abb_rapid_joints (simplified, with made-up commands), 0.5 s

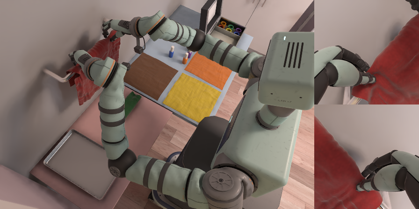R joints 79 29 -32 97 62 -114 85, 602 -53 407, 42 3 -91, 90 7 42, 12, tips 13 38 105, 18 61 105, 4 63 104. L joints 68 21 -8 100 59 -116 60, 603 108 410, 41 -9 -91, -88 20 -42, 1, tips 15 -43 104, 17 -57 104, 3 -56 104. Torso joints 269. Base. Camera 219 419 969, 16 -49 -86, -87 -48 11
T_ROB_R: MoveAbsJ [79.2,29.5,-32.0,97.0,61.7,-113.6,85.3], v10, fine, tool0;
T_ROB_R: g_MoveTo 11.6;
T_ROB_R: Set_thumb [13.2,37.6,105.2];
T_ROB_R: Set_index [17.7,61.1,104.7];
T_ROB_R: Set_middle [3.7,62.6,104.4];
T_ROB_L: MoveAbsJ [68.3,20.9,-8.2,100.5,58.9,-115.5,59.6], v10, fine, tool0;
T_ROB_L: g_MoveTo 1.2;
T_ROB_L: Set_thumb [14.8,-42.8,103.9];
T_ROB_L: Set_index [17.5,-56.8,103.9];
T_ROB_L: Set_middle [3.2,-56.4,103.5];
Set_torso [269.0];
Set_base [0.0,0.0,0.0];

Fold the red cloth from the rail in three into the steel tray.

T_ROB_R: MoveAbsJ [80.8,29.5,-30.9,97.3,64.0,-116.3,86.2], v30, fine, tool0;
T_ROB_R: g_MoveTo 0.7;
T_ROB_R: Set_thumb [14.0,48.6,102.0];
T_ROB_R: Set_index [17.8,60.7,104.7];
T_ROB_R: Set_middle [3.7,62.4,104.2];
T_ROB_L: MoveAbsJ [70.0,20.9,-7.4,100.6,60.6,-118.4,61.0], v30, fine, tool0;
T_ROB_L: g_MoveTo 0.0;
T_ROB_L: Set_thumb [15.9,-62.9,93.7];
T_ROB_L: Set_index [16.8,-50.9,102.9];
T_ROB_L: Set_middle [4.1,-53.4,102.9];
